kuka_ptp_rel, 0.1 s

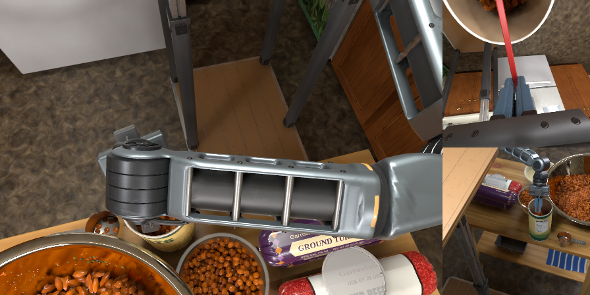R joints -1 83 96 111 67 70 -114, 491 -408 321, -57 -12 -81, 19 -98 1, 8. Torso joints 480. Camera 741 -336 838, -38 13 -92, 26 97 3

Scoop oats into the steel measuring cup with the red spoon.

PTP_REL {A1 -1.11, A2 -2.40, A3 -0.39, A4 -2.64, A5 -2.80, A6 1.46, A7 3.87}
GRIP(5.5)
